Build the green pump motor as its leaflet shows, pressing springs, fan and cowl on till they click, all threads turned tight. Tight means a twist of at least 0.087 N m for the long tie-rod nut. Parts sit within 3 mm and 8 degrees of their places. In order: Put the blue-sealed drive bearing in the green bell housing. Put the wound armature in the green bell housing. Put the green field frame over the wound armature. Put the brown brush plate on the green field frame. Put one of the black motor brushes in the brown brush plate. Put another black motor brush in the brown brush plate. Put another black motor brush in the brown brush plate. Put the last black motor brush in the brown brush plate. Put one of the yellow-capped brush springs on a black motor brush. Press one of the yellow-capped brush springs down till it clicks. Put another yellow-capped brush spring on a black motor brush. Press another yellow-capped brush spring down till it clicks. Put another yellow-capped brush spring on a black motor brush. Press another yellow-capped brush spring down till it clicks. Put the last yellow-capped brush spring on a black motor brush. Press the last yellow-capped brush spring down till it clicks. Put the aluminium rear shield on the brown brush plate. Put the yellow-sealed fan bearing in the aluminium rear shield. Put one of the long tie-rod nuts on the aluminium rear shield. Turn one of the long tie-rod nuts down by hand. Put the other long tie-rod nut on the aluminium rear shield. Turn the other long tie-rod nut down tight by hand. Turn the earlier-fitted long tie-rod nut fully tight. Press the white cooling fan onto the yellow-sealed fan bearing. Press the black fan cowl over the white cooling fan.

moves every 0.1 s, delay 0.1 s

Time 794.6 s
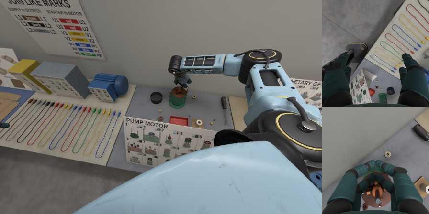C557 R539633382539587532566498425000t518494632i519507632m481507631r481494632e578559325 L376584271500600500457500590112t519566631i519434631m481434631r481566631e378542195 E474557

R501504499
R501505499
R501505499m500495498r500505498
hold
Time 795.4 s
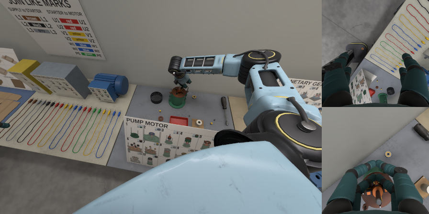C557 R539634383538587532566499425000t518495631i519507631m481508631r481496631e578559326 L375584271500600500457500590112t519566631i519434631m481434631r481566631e378542196 E474557

R502510499
R502513498m500496498r500503499
R502515498t500502498
Ri500496498r500502500
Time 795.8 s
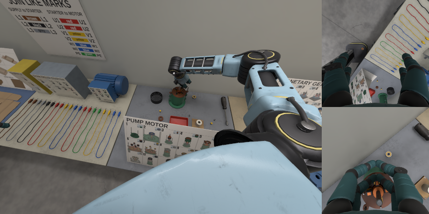C557 R539634383538587532566499424000t518495631i519507631m481509631r481497629e578560326 L375584271500600500457500590112t519566631i519434631m481434631r481566631e378542196 E474557

R502513497
R502509497r500500501
R502504496i500496498
R502500497
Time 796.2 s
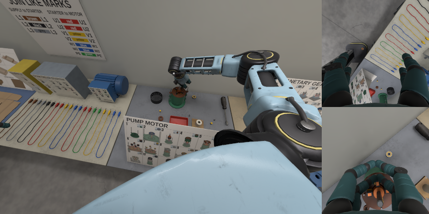C557 R539635384538587532565500424000t518494630i519507631m481510631r481498627e578560326 L375584271500600500457500590112t519566631i519434631m481434631r481566631e378542196 E474557

R502498497m500495498
hold
R501498498
hold
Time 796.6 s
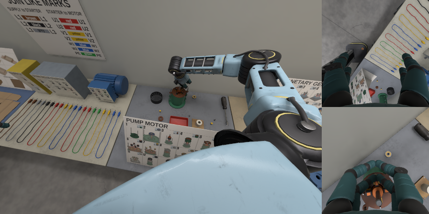C557 R539634382538587532566498425000t518494630i519507631m481509631r481496629e578559325 L375584271500600500457500590112t519566631i519434631m481434631r481566631e378542195 E474557

Ri500497498m500496498
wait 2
Rt500500499i500498499m500498499r500501500
Rt500494501i500504500m500504500r500494501
Rt500488501i500511501m500510500r500487501
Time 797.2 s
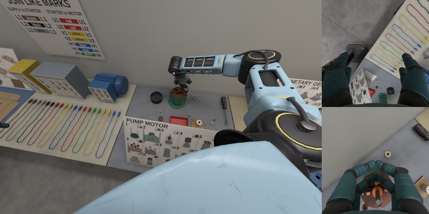C557 R539634382539587532566498425000t518493630i519507630m481509631r481495630e578559325 L376584271500600500457500590112t519566631i519434631m481434631r481566631e378542195 E474557

Rt500488501i500512501m500511501r500486501
Rm500508500
Rt500497500i500504500r500495500
R501497499i500501500m500501500r500499500
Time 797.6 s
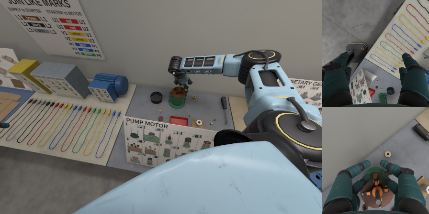C557 R539634382539587532566498425021t518481631i519519631m481519631r481481631e578559325 L376584271500600500457500590112t519566631i519434631m481434631r481566631e378542195 E474557

R501492499t500501500
R501484499i500499500m500499500
R501477499r500501500e503489500
R501472499
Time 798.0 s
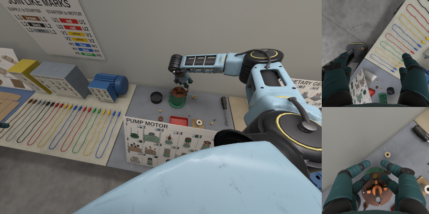C557 R539631382539587532566498425021t518482631i519519631m481519631r481481631e579558325 L376584271500600500457500590112t519566631i519434631m481434631r481566631e378542195 E474557

R500471499t500501500i500499500m500499500r500501500
R501476499
R501486499
hold
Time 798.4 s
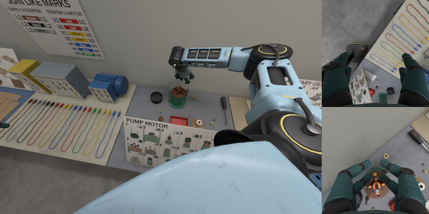C557 R539622382538587532566499425019t518483631i519518631m481518631r481482631e581554325 L376584271500600500457500590112t519566631i519434631m481434631r481566631e378542195 E474557

hold
hold
R494491491500497500500t500497500i500503500m500503500r500497500
R486483482499492501500
R472483470498484502500m500502500
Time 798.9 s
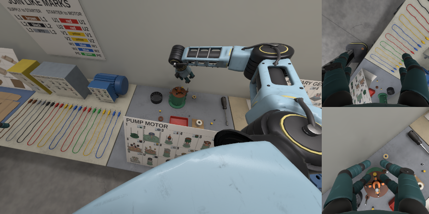C557 R539621382538587532566498425020t518482631i519518631m481518631r481482631e581554324 L376584271500600500457500590112t519566631i519434631m481434631r481566631e378542195 E474557

R461491461497477502500r500499500
R454506458497469503500
R451519459496464503500
R453532462494460503500
